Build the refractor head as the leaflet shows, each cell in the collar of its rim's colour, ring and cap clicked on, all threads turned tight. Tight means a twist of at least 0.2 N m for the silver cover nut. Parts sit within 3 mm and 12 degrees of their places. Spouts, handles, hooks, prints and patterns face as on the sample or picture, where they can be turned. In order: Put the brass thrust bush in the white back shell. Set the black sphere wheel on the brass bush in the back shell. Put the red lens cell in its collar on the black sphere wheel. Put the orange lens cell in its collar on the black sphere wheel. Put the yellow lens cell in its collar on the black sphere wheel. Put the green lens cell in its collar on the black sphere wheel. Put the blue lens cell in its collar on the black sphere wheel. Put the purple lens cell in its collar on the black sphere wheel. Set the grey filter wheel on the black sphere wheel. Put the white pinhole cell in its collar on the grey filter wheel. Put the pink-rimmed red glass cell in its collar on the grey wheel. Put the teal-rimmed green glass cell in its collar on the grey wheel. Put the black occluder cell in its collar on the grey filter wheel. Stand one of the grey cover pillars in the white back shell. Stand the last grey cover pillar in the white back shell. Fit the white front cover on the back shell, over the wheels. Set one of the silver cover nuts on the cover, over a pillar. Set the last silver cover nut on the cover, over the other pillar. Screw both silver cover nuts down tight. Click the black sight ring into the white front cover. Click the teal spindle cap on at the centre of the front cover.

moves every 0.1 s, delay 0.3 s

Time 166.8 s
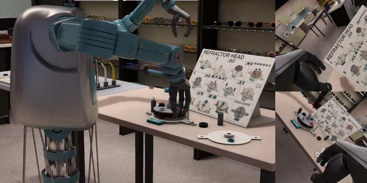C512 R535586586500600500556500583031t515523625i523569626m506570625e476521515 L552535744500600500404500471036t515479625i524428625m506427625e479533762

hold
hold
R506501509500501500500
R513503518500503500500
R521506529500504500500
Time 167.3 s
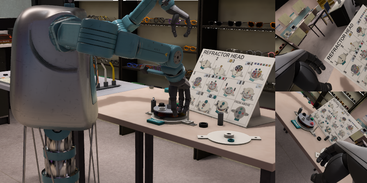C512 R535586587500600500556500583031t515523625i523569626m506570625e476521515 L552535744500600500404500471036t515479625i524428625m506427625e479533762

R527507537500505500500
R530507543500506500500
R531507544500507499500
R531508544500507499500e540499542
R531508544501507499500e536500544
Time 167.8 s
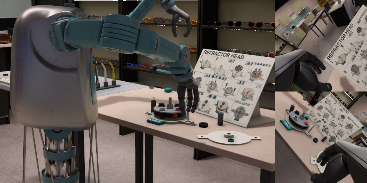C512 R547589602499600499562501579031t515523625i523569626m506570625e494518527 L552535744500600500404500471036t515479625i524428625m506427625e479533762

R531507545501507499500
R532507545500506499500
R532507544500506499500
R532508543500507500500
R531508543500507500500
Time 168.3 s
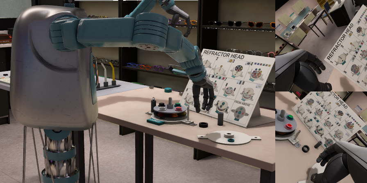C512 R564593626500600500571500571031t515523625i523569626m506570625e513520550 L552535744500600500404500471036t515479625i524428625m506427625e479533762

R530507542500506499500
R527506536500505499500
R522505528500505499500e503509540
R515504519e501505530
R510502512500502499500
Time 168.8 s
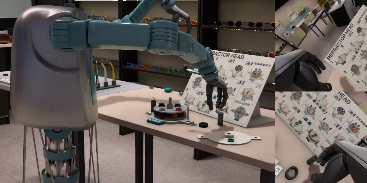C512 R580597649499600500578501562031t515523625i523569626m506570625e521527577 L552535744500600500404500471036t515479625i524428625m506427625e479533762

R505501505
R502501501
hold
hold
R501510500
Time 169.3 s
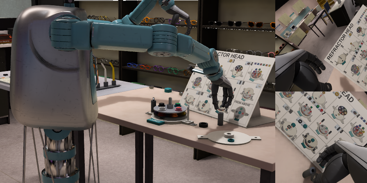C512 R584598655500600500580500559031t515523625i523569626m506570625e521529586 L552535744500600500404500471036t515479625i524428625m506427625e479533762

R501519500t500505500i501497500m500497500
R500520500t500507500i501495500m500495500
R500515500i500494500m500495500
R500508500500500499500t500506500i500494500m500495500
Rt500505500i500494500m500495500
Rt500505500i500494500m500495500
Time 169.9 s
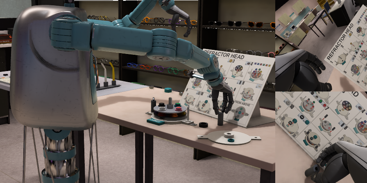C512 R585605655500600500580500559023t515528625i524566626m506567625e520534588 L552535744500600500404500471036t515479625i524428625m506427625e479533762

Rt500500499i500499500m500494500
Rt501505498i499497499m500498499
Rt501511497i499495498m500497498
Rt501513497
Rm500497498
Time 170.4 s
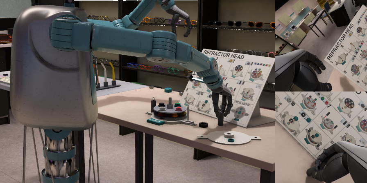C512 R585606655501600500580500559016t515531625i524561626m506561626e520534588 L552535744500600500404500471036t515479625i524428625m506427625e479533762

R500498500t501510497m500496498
R500489500i499494498
R498479500
R490474501
R480472503e502474485
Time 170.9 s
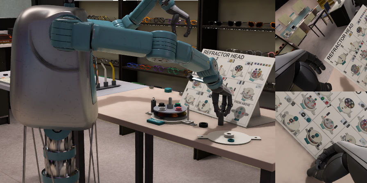C512 R585605655501600500580500559014t515533624i525561626m506562625e521533587 L552535744500600500404500471036t515479625i524428625m506427625e479533762

R467470505e501470483
R459470506500500501500e499471482
R457471506t503511497i498494498m500495498e497473483
R459474506t503513497i498493498m500494498e497478488
R463484506t503513496e498486494
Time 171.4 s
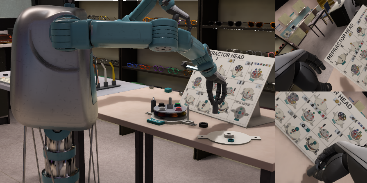C512 R574591656501600500580499559013t514533624i525561626m506562625e521519579 L552535744500600500404500471036t515479625i524428625m506427625e479533762

R468496505e499493498
R478504503t502511497m499495498e500499500
R487507502t502509497i498493498m499496498e500501500
hold
hold
